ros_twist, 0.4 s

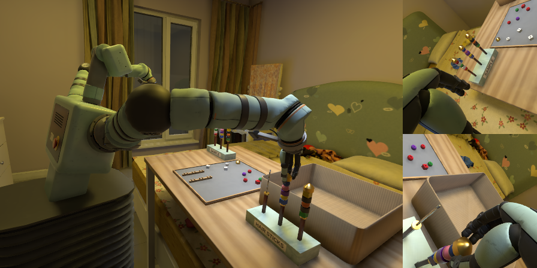R 404 -622 972, 0 0 -100, 99 11 0, 27, tips 13 19 105, 18 59 106, 3 60 106. L 530 239 1078, 0 0 -100, -77 64 0, 81, tips 13 10 103, 18 -89 104, 3 -90 105. Base. Camera -140 -858 1209, 66 71 -23, 74 -67 5

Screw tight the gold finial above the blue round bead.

right_twist: {linear: {x: 0.001, y: 0.001, z: 0.001}, angular: {x: 0.00, y: 0.01, z: 0.07}}
right_gripper: {position: 0.005}
right_thumb: {thumb_x: 0.001, thumb_y: 0.010, thumb_z: -0.003}
right_index: {index_x: -0.001, index_y: -0.009, index_z: -0.003}
right_middle: {middle_x: 0.000, middle_y: -0.005, middle_z: -0.002}
left_twist: {linear: {x: 0.000, y: 0.001, z: 0.000}, angular: {x: 0.00, y: 0.00, z: 0.00}}
left_gripper: {position: 0.081}
left_thumb: {thumb_x: 0.000, thumb_y: 0.000, thumb_z: 0.000}
left_index: {index_x: 0.000, index_y: 0.000, index_z: 0.000}
left_middle: {middle_x: 0.000, middle_y: 0.000, middle_z: 0.000}
cmd_vel: {linear: {x: 0.000, y: 0.000}, angular: {z: 0.000}}
